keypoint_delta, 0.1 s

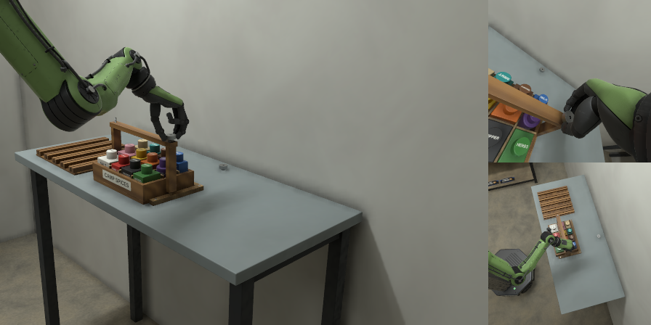R -183 376 1342, 14 98 -12, 83 -5 56, 21, tips 14 28 124, 24 62 124, 7 64 125, -10 41 63. Base. Camera 557, 1 32 95, 100 -4 0

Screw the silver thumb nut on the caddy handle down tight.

R517498487478502542461505508t501511498i499497499m499495498r500500497 B500500500
